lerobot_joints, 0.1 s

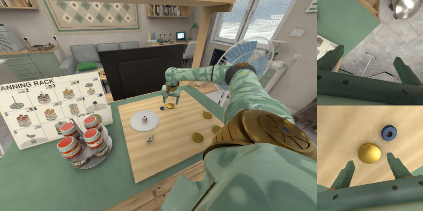R joints 113 83 -114 92 107 -88 102, 456 -571 50, 7 -16 -98, 91 42 0, 72. L joints 91 64 -36 127 154 -153 120, 443 315 309, 43 -1 -90, -1 100 -1, 110. Torso joints 243. Base. Head -52 39. Camera 160 -67 488, 48 -61 -63, -78 -62 0
{"right_j1.pos": 112.5, "right_j2.pos": 83.3, "right_j3.pos": -113.6, "right_j4.pos": 91.8, "right_j5.pos": 106.6, "right_j6.pos": -88.4, "right_j7.pos": 101.6, "right_grip.pos": 65, "left_j1.pos": 90.7, "left_j2.pos": 63.9, "left_j3.pos": -36.2, "left_j4.pos": 126.6, "left_j5.pos": 153.7, "left_j6.pos": -153.0, "left_j7.pos": 120.2, "left_grip.pos": 100, "t1.pos": 243.0, "forward.pos": 0.0, "left.pos": 0.0, "turn_left.pos": 0.0, "pan.pos": -51.7, "tilt.pos": 39.0}

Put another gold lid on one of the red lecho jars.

{"right_j1.pos": 109.7, "right_j2.pos": 82.5, "right_j3.pos": -114.4, "right_j4.pos": 90.6, "right_j5.pos": 104.6, "right_j6.pos": -83.6, "right_j7.pos": 100.1, "right_grip.pos": 65, "left_j1.pos": 90.7, "left_j2.pos": 63.9, "left_j3.pos": -36.2, "left_j4.pos": 126.6, "left_j5.pos": 153.7, "left_j6.pos": -152.9, "left_j7.pos": 120.1, "left_grip.pos": 100, "t1.pos": 243.0, "forward.pos": 0.1, "left.pos": 0.0, "turn_left.pos": 0.0, "pan.pos": -51.6, "tilt.pos": 39.0}
